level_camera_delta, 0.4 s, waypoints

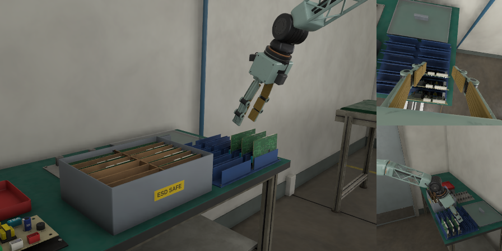R 219 257 1193, -30 91 30, 70 0 72, 87. Base. Camera 1160, 1 24 97, 100 -2 0

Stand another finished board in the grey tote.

R500527498500500500500 B500500500
